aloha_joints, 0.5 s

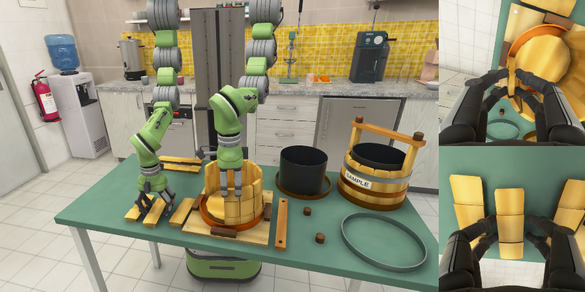R joints -2 8 18 61 32 -104 -53, 511 -186 816, 0 -1 -100, 4 100 -1, 49, tips 18 -32 146, 18 32 146, -18 33 147, -18 -32 147. L joints -15 26 13 64 133 127 152, 585 73 949, 2 2 -100, -100 -5 -2, 7, tips 19 11 146, 18 -12 146, -18 -11 147, -18 11 147. Torso joints 843. Base. Camera 1169 96 1370, -90 -8 -43, -7 100 -4
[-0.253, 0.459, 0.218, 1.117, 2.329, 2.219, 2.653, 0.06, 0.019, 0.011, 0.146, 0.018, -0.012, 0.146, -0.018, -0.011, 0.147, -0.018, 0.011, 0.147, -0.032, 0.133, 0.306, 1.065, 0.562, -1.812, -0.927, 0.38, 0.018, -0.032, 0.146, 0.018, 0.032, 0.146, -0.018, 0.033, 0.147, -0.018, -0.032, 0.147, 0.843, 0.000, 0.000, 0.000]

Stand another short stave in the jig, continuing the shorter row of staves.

[-0.254, 0.460, 0.216, 1.116, 2.332, 2.215, 2.655, 0.08, 0.019, 0.014, 0.147, 0.018, -0.013, 0.147, -0.018, -0.013, 0.147, -0.018, 0.014, 0.147, -0.031, 0.134, 0.305, 1.064, 0.562, -1.812, -0.927, 0.29, 0.018, -0.026, 0.146, 0.018, 0.028, 0.146, -0.018, 0.027, 0.147, -0.018, -0.027, 0.147, 0.843, 0.000, 0.000, 0.000]
